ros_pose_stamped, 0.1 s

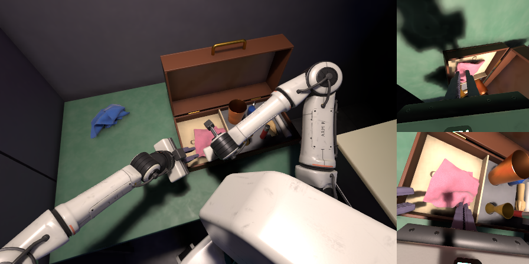R 362 -217 856, 27 -33 -90, -29 -92 25, 2. L 401 -100 906, 12 -67 -73, 95 -14 29, 18. Base. Camera 127 82 1584, 42 -32 -85, -61 -79 -1
right_pose: {position: {x: 0.3617, y: -0.2171, z: 0.8562}, orientation: {x: 0.968, y: -0.126, z: 0.158, w: 0.150}}
right_gripper: {position: 0.0025}
left_pose: {position: {x: 0.4014, y: -0.0997, z: 0.9056}, orientation: {x: 0.736, y: 0.570, z: -0.167, w: 0.326}}
left_gripper: {position: 0.0176}
base: {forward: 0.0000, left: 0.0000, turn_left: 0.000}

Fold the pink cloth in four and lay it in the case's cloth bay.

right_pose: {position: {x: 0.3616, y: -0.2171, z: 0.8561}, orientation: {x: 0.968, y: -0.126, z: 0.158, w: 0.150}}
right_gripper: {position: 0.0001}
left_pose: {position: {x: 0.3993, y: -0.0910, z: 0.9306}, orientation: {x: 0.736, y: 0.569, z: -0.168, w: 0.325}}
base: {forward: -0.0002, left: 0.0000, turn_left: 0.000}
